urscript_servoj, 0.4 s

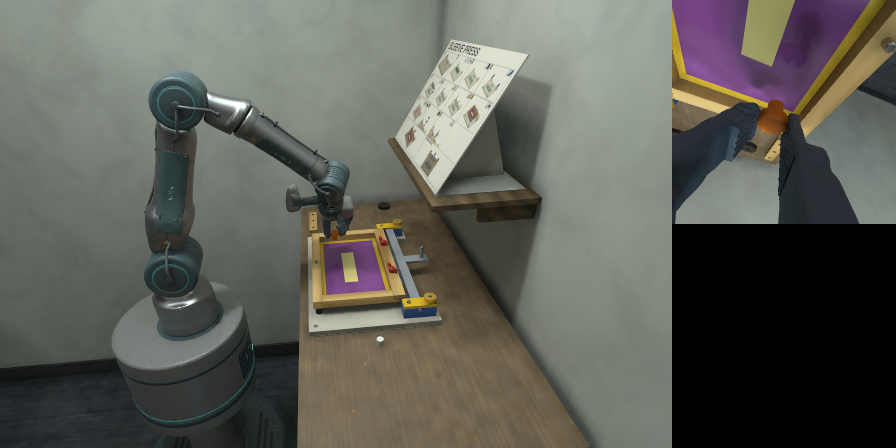R joints -6 9 122 38 55 -114, 429 168 911, -5 51 -86, -100 -9 1, 25. Torso joints 23. Base. Camera 404 -854 1491, 4 88 -48, 100 -7 -6
servoj([-0.1012, 0.1624, 2.1308, 0.6711, 0.9673, -1.9853])
rq_move(184)
set_torso([0.023])
set_base([0.000, 0.000, 0.0000])

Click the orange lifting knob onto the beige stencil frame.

servoj([0.0808, 0.0833, 2.2316, 0.5612, 1.0925, -2.2162])
rq_move(214)
set_base([0.000, 0.000, -0.0004])
